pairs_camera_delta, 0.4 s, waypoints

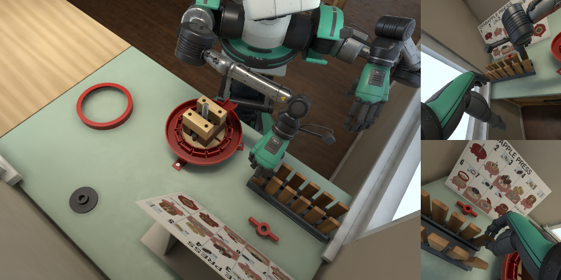R 157 89 839, -6 49 87, -61 67 -42, 7, tips 15 34 124, 24 57 126, 6 57 125, -10 41 64, -21 40 58. L 381 -83 799, -5 50 87, 25 -83 49, 96, tips 15 12 123, 21 -106 124, 4 -106 125, -13 -107 122, -28 -104 102. Base. Camera 895, 6 -49 -87

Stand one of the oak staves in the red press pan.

R: position x=-4 y=-29 z=-31 rotation rx=+0.1 ry=-0.8 rz=-1.3 grip=-7 thumb thumb_x=+2 thumb_y=+15 thumb_z=-5 index index_x=-1 index_y=-8 index_z=-3 middle middle_x=-1 middle_y=-8 middle_z=-3 ring ring_x=+0 ring_y=+0 ring_z=-5 little little_x=+1 little_y=+1 little_z=-3 | L: position x=+0 y=+0 z=+0 | base forward=+0 left=+0 turn_left=+0.0
